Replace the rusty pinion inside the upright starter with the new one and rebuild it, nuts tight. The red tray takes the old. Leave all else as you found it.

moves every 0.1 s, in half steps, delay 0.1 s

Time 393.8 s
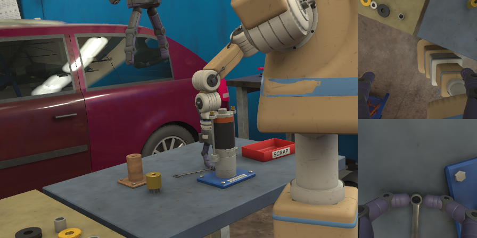C511 R521617611501600500537500407014t500483630i500514630e559510625 L484510482500600500543500590126t500575646i500426647e504437428

Rt500503500i500495500
Rt500501499i500496498
Rt500508494i500486490
Rt500515490i500477483
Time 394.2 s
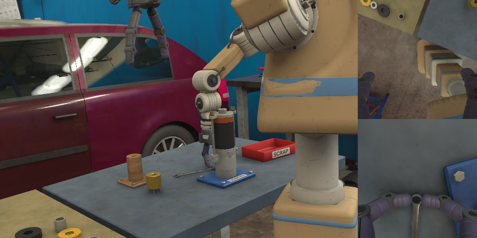C511 R522618611501600500537500407010t500485629i500512629e559510625 L484510482500600500543500590126t500575646i500426647e504437428

Rt500516489i500476482
Rt500517489i500474481
hold
R500498500t500517489
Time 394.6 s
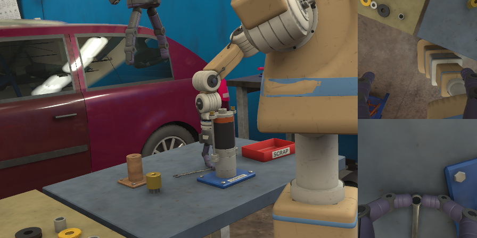C511 R522618611500600500537500407010t500485629i500512630e559510625 L484510482500600500543500590126t500575646i500426647e504437428

hold
R503500499
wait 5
R503498499
hold
hold
R503490499
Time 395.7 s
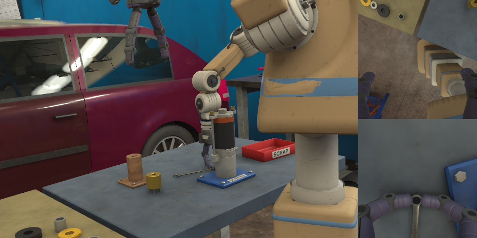C511 R521618611500600500537500407010t500485629i500512630e559510625 L484510482500600500543500590126t500575646i500426647e504437428

R503478499
R500462500
R501446498
R501422498
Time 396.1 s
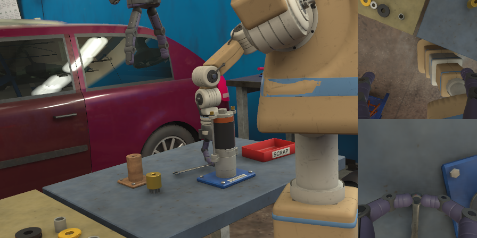C511 R521609611500600500537500407010t500485629i500512630e560506627 L484510482500600500543500590126t500575646i500426647e504437428

R503406499
R503398499
R503396499
R501396498e510436501
